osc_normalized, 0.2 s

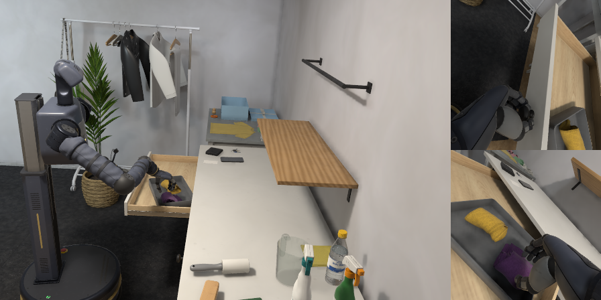R 522 -2 91, 10 4 -99, 92 37 10, 38, tips 15 18 124, 21 71 126, 4 71 125, -12 72 122, -27 74 109. L 357 272 30, 89 -36 -29, -7 -72 69, 17, tips 15 -32 123, 21 -62 124, 3 -64 124, -13 -62 122, -27 -63 110. Base. Camera 442 -1902 1042, 19 92 -35, 98 -18 6

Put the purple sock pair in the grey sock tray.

[-0.010, -0.008, -0.023, 0.000, 0.000, 0.000, 0.37, 0.000, 0.015, 0.000, 0.000, -0.017, 0.000, 0.000, -0.016, 0.000, 0.000, -0.019, 0.000, 0.000, -0.019, 0.000, 0.000, 0.000, 0.000, 0.000, 0.000, 0.000, 0.97, 0.000, 0.000, 0.000, 0.000, 0.000, 0.000, 0.000, 0.000, 0.000, 0.000, 0.000, 0.000, 0.000, 0.000, 0.000, 0.000, 0.000, 0.000]
